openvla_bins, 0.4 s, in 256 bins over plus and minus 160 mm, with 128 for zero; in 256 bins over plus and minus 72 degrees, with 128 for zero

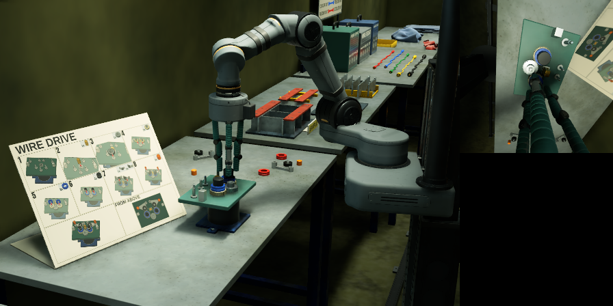R -5 39 1699, 0 95 32, -84 17 -51, 35. Base. Camera 699, 1 -95 -31

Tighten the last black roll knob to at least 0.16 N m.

128 128 128 128 209 155 33 128 128 128
